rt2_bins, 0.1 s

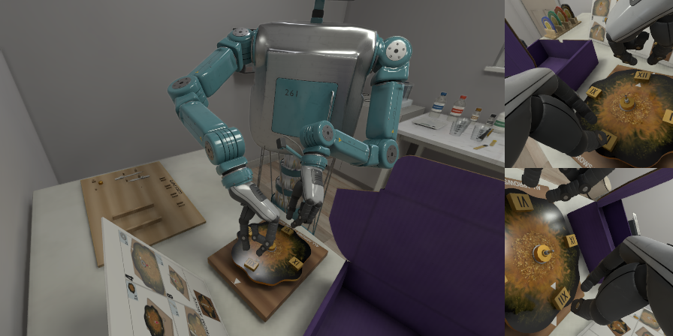R 608 -47 894, 37 -7 -93, 19 98 0, 6, tips 15 32 124, 15 62 126, 7 44 74. L 492 25 889, 18 -33 -93, -88 -48 0, 5, tips 15 -32 125, 16 -61 125, 6 -44 74. Base. Camera 953 16 1288, -85 -18 -50, -24 97 5

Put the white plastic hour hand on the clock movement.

0 128 128 128 128 128 128 239 128 128 128 128 128 128 128 128 128 128 128 128 128 128 128 241 128 128 128 128 128 128 128 128 128 128 128 128
